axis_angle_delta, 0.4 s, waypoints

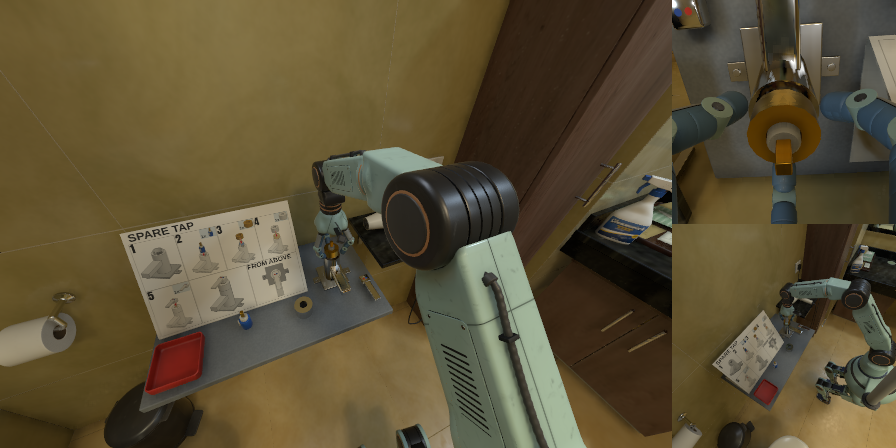R 547 65 134, -1 0 -100, 46 89 0, 54, tips 0 -35 147, 30 18 146, -30 18 146. Camera 62 187 632, 75 -21 -62, -27 -96 0

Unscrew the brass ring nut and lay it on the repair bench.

position: 0.0 0.0 -0.1; rotation: 0.00 0.00 -1.00 54.7; gripper: 5.5; thumb: 0.0 0.0 0.0; index: 0.0 0.0 0.0; middle: 0.0 0.0 0.0
